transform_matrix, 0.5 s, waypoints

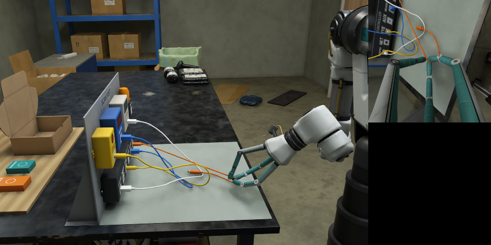R 381 -1 36, 69 -16 -71, -69 16 -70, 8, tips 0 -18 199, 10 -6 198, -1 0 196. Camera 453 831 541, 9 -93 -36, -100 -9 -2
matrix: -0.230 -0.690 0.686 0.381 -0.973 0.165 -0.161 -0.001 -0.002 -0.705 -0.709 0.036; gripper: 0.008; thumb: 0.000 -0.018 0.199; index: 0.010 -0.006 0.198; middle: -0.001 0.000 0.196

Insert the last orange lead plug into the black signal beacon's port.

matrix: -0.221 -0.690 0.689 0.381 -0.975 0.160 -0.153 0.007 -0.004 -0.706 -0.708 0.034; gripper: 0.000; index: 0.000 0.000 0.196; middle: 0.000 0.000 0.196
